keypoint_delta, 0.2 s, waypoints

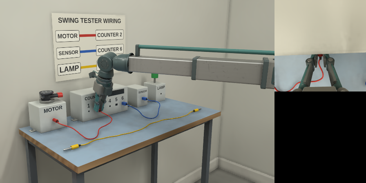R -172 368 1236, -23 94 24, 72 0 69, 13. Base. Camera 426, 0 23 97, 100 0 0

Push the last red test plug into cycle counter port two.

R494501507505498511487498494 B500500500
